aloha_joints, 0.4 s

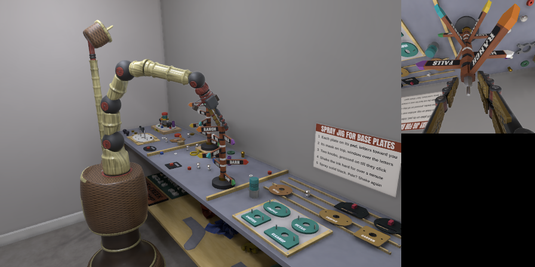R joints 39 4 19 79 24 58 -53, 604 -335 346, 48 5 -87, -9 100 0, 44. Torso joints 96. Base. Camera 83 -1800 761, 25 93 -28, 96 -27 -5
[0.672, 0.077, 0.330, 1.380, 0.411, 1.009, -0.921, 0.34, 0.096, 0.000, 0.000, 0.000]

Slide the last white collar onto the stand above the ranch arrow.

[0.678, 0.069, 0.324, 1.380, 0.410, 1.024, -0.921, 0.34, 0.096, 0.000, 0.000, 0.000]
